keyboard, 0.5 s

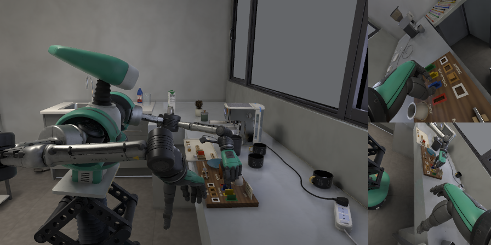R -9 354 511, 0 100 0, 45 0 89, 96, tips 15 -12 123, 21 106 124, 4 106 125, -13 107 122, -28 104 102. L 184 496 899, 2 100 -9, -13 9 99, 8, tips 15 -31 124, 15 -63 126, 6 -44 72, -10 -41 65, -21 -39 58. Base. Camera 1395, 0 25 97, 100 -1 0

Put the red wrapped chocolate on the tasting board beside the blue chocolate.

L> a7 r62 w31 x1 middle 0 0 3 ring 0 0 1 little 0 0 1
